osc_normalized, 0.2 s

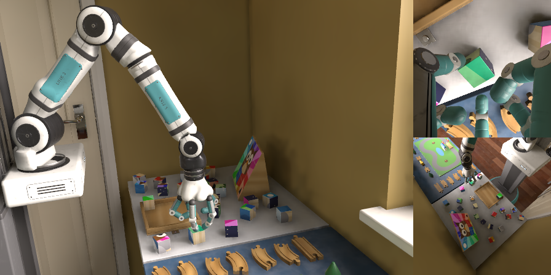R 481 -141 66, 0 0 -100, 17 -99 0, 45, tips 0 -47 147, 26 -8 108, 13 18 146, -14 18 147, -25 -8 108. Base. Camera 258 -1185 631, 24 93 -27, 96 -26 -6

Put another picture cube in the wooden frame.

[-0.001, 0.004, -0.092, 0.000, 0.000, 0.000, 0.43, 0.000, 0.000, 0.000, 0.000, 0.000, 0.000, 0.000, 0.000, 0.000, 0.000, 0.000, 0.000, 0.000, 0.000, 0.000, 0.000, 0.000, 0.000]
